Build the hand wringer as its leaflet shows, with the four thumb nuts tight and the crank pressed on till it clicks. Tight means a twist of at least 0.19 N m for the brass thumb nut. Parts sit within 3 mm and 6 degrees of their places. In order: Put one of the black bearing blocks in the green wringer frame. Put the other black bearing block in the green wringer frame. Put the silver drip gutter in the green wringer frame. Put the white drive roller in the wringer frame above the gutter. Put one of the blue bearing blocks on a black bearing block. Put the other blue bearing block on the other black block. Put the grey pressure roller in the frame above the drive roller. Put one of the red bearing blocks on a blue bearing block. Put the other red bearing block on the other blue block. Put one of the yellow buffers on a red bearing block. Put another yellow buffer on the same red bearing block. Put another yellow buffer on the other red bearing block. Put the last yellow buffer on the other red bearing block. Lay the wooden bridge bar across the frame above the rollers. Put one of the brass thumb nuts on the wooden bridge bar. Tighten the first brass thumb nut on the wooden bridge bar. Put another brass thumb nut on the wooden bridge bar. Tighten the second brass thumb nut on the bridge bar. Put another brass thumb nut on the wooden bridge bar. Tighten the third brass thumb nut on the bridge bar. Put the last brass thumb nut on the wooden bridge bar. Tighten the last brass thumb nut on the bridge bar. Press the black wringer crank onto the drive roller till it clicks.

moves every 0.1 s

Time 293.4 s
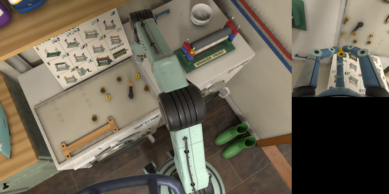C573 R501720366500600500402500479013t500487644i513507646m486506645e527634286

hold
hold
B500497500
B500493500
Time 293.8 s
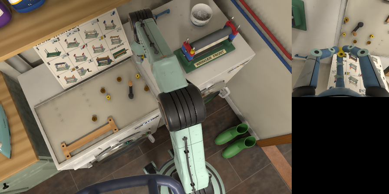C573 R501720366500600500402500478013t500487644i513507646m486506645e527634286

B500488500
B500483500
B500479500
B500475500
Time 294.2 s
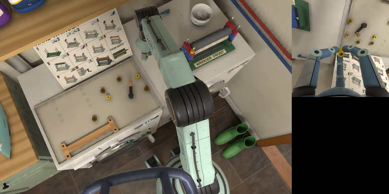C573 R507720370500600500402500478013t500487644i513507646m486506645e533634289

R501500500 B500472500
B500469500
B500466500
B500464500
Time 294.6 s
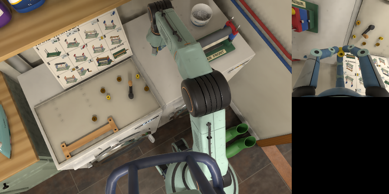C573 R518720376500600500402500478013t500487644i513507646m486506645e544634296

B500464500
B500463500
B500463500
B501464500
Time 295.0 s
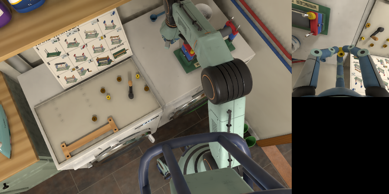C573 R532720385500600500402500478013t500487644i513507646m486506645e558634304

B501465500
B500467500
B500470500
B500473500
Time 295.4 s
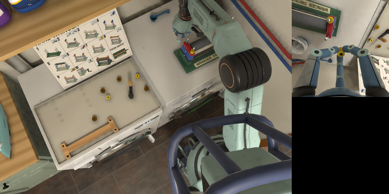C573 R545720392500600500402500478013t500487644i513507646m486506645e570634312

B500476500
B500481500
B500485500
B500490500
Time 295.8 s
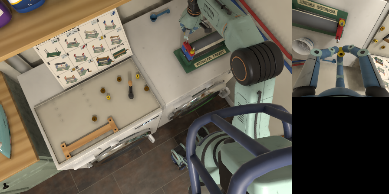C573 R552720397500600500402500478013t500487644i513507646m486506645e578634317

B500495500
hold
hold
R501503499
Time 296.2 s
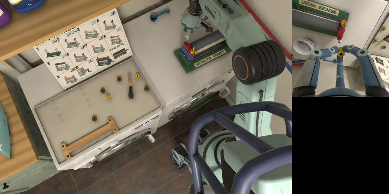C573 R553720397500600500402500478013t500487644i513507646m486506645e579634317

R504507499
Ri488495493m512496494
hold
R500500500
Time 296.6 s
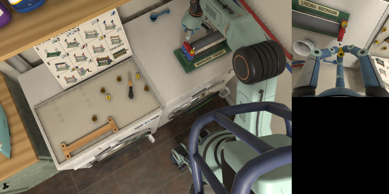C573 R554722397500600500402500478012t500487644i513506645m486506645e579634317

hold
R500500500
hold
hold
R503505498
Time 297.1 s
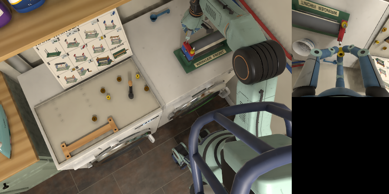C573 R554722397500600500402500478012t500487644i513506645m486506645e579634317

R506511497500500502500
R506512497
R503509499
R501506500
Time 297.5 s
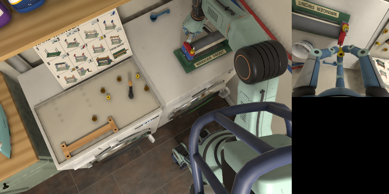C573 R556727396498600500402498478012t500487644i513506645m486506645e580634317

R499503501
R499503501
R499503501
R500504501
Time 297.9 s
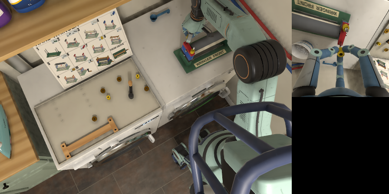C573 R556728396498600500402498478012t500487644i513506645m486506645e580635318

R500505500
R500506499
R500508500
R500509500
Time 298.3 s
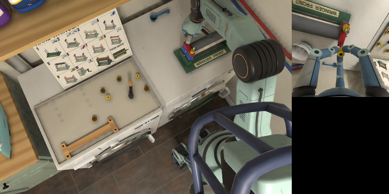C573 R556731396498600500402498478012t500487644i513506645m486506645e579635319

R500509500
hold
hold
hold
hold
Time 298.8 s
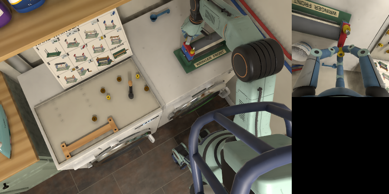C573 R556733396498600500402498478012t500487644i513506645m486507645e579636319

R500510500
R500518500
R500518500
R500513500
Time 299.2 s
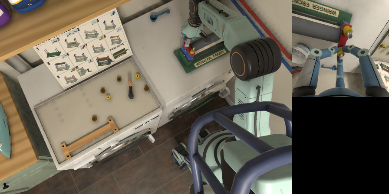C573 R556739396498600500402498478012t500487644i513506645m486507645e579637321

R500507500
R500503500
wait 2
Rt500503499i494498498m506498498
Rt500500501i499500500m501500500
Rt500498500i502501500m498501500
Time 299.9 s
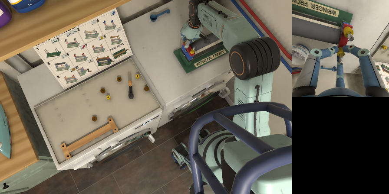C573 R556740396498600500402498478014t500486645i514507646m485507646e578638322

Rt500496500i503502500m497502500
Rt500492500i506504500m494504500
Rt500492501i507505500m494505500
Ri505504501
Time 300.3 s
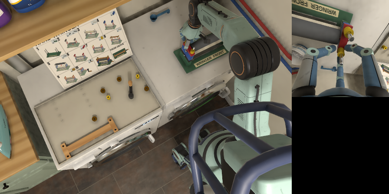C573 R556741396498600500402498478029t500478645i520511646m480511646e578638322

Rt500497501m498502501
Rt500498501
R500499500
R500491500
R500478500
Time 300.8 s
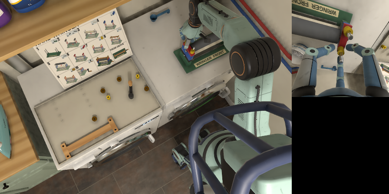C573 R556738396498600500402498478033t500476646i521512646m478512647e579637321

R495466497500502500500
R487459493500504500500
R476467488500507500500
R464485482499512500500
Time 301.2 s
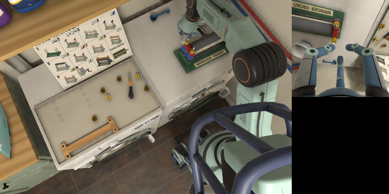C573 R550724393498600501401498485033t500476646i521512646m478512647e578633315

R458503480499516500500
R457515480499517500500
R460523480499516500500
R461528481500516500500
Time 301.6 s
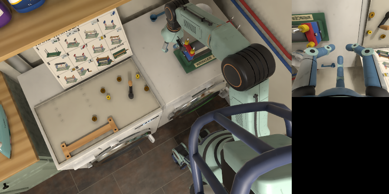C573 R530731384499600500401499512033t500476646i521512646m478512647e571634313

R462530482500516500500
R463530482499516500500
R464530481499516500500
R464530482500516500500
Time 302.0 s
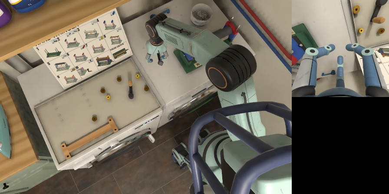C573 R516742377500600500406500533033t500476646i521512646m478512647e562639315

R463530482500517501500
R463530482500516501500
R466528483500515500500
R471526486500513500500
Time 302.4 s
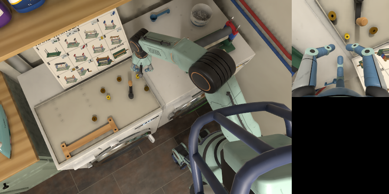C573 R498757368501600500418500557033t500476646i521512646m478512647e552646316

R479522489500510500500
R486519493500506501500
R493513497500503501500
R497506499
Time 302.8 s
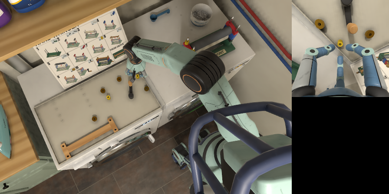C573 R493763365500600500423500563033t500476646i521512646m478512647e546651317

hold
hold
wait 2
R500509497
R500518494
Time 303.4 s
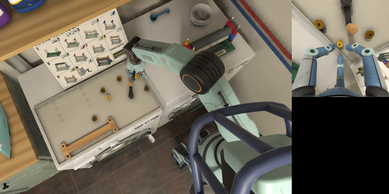C573 R493765365500600500423500563033t500476646i521512646m478512647e546652317

R499521495
R499519498
R500515500
R501511500
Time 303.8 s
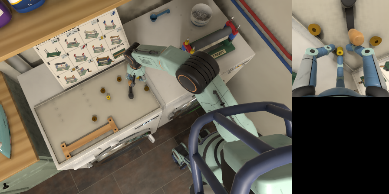C573 R493773364500600500423500563033t500476646i521512646m478512647e543656319

R501506500
hold
hold
Rt500506500i495497500m506497500
Rt500512500i490494500m511494500
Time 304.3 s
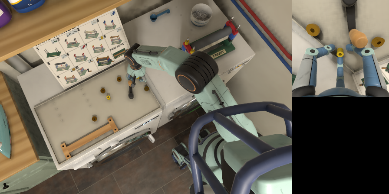C573 R493775364500600500423500563033t500476646i521512646m478512647e543656319

Rt500512500i490494500m511494500
Rt500502499i497498499m504498498
Rt500504497i493496496m508495495
Rt500508496i489494494m512493493
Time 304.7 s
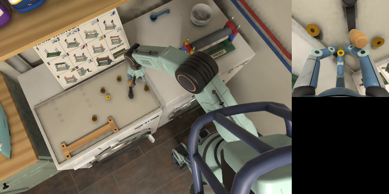C573 R493775364500600500423500563015t500485646i514508646m487508646e543656319

R500498501t500510496i488494494m512493494
R505486503
R511472506
R521465510i489494494m513493493
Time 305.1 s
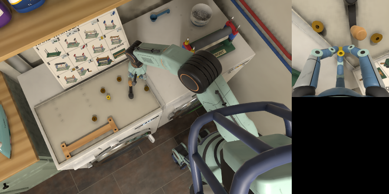C573 R495769365500600500423500563013t500486646i513507646m487507646e546653318

R530464515500499500500i488493494
R535464519t500509496
R536466519500499499500
R536466519500498499500i488493493
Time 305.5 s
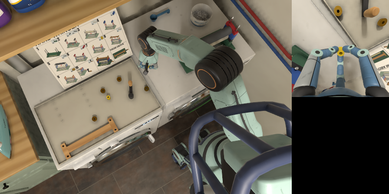C573 R509753372500600500422499562013t500486646i513507646m487507646e557643316

R536467519
R537467520500499500500
R537467520
R536467519500499499500
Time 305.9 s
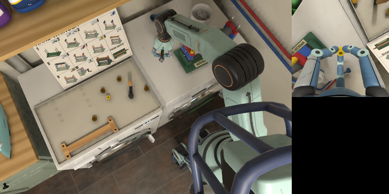C573 R524740380499600500421499561012t500486646i513507646m487507646e567636315

R535467519
R535467519500499499500
R537467519500498499500
R538469520
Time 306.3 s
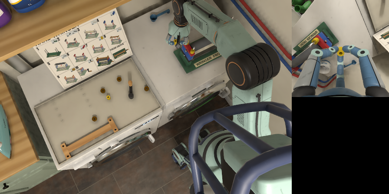C573 R541724389500600500419500559012t500486646i513507646m487507646e575633314

R540473522500499500500
R543480523500499500500
R545488524500499499500
R545496524500499499500
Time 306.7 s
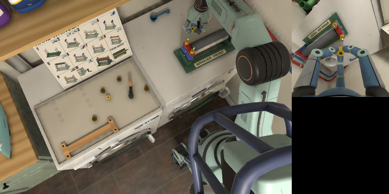C573 R557715398499600500418499558012t500486646i513507646m487507646e582633317

R546501525500499499500
R547504525
R547505525501499499500t500509495i488494494m512492493
R547505525501498500500
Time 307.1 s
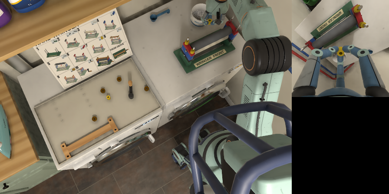C573 R580716410500600500418500557012t500486646i513507646m487507646e588638324

R547505525
R546505525500499499500
R545505524500499499500
R541506522
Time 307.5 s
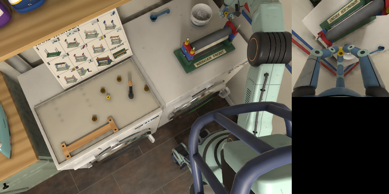C573 R601718421500600500416500555012t500486646i513507646m487507646e596646334

R535506519501499499500
R526507514
R517507509
R508505504
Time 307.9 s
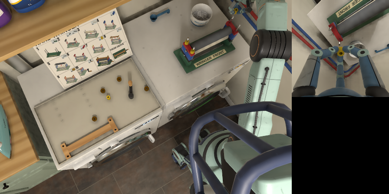C573 R612721427501600500416500554012t500486646i513507646m487507646e602654341

hold
R500500500
hold
hold
R499507498498500502500
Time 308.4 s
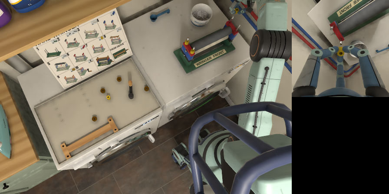C573 R613721428501600501416500554012t500486646i513507646m487507646e602654341

R499512496497500503500
R500513497497500503500
R500509498
R500506500
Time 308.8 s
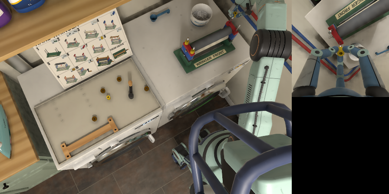C573 R613726426497600497416499554012t500486646i513507646m487507646e603656342

R500503501
R500503502
R500503502
R500504501
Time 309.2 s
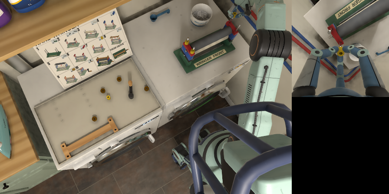C573 R613727427497600497416499554012t500486646i513507646m487507646e603657343

R500505500
R500507499
R500508499
R500508500
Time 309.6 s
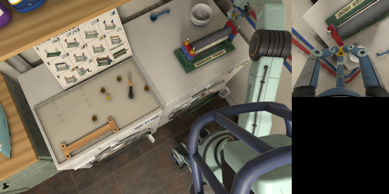C573 R613730427497600497416499554012t500486646i513507646m487507646e603657343

R500508500
R500505500
hold
Ri488493493m513493493
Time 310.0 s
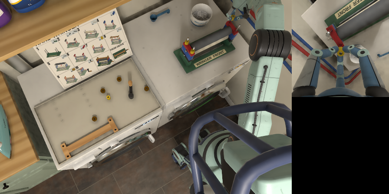C573 R613732427497600497416499554012t500486646i513507646m487507646e603658343

hold
R500502500
R500510500
R500517500
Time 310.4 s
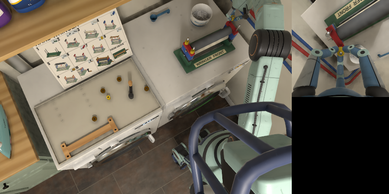C573 R613734427497600497416499554012t500486646i513507646m487507646e603658343

R500517500
R500513501
R500508500
hold
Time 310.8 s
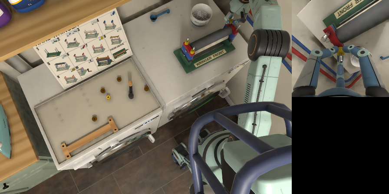C573 R613740427497600497416499554012t500486645i513507646m487507646e603659344

hold
Rt500504498i494497497m507496497
Rt500499500i499500500m501500500
Rt500498500i502501500m498501500
Rt500496500i503502500m496502500
Rt500493500i506503500m494504500
Rt500493501i506504501m494504500
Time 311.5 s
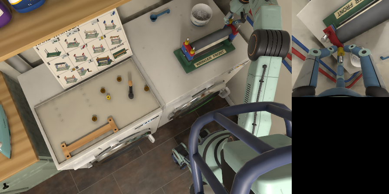C573 R613740427497600497416499554019t500483646i515509646m484509647e603659344

Ri504502501m496502500
Rm499501500
hold
R500499500
R499491499
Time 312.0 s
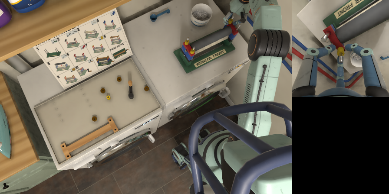C573 R613740427497600497416499554030t500477646i520511647m480512647e603659344

R496475497
R487466492
R474464484
R463470478
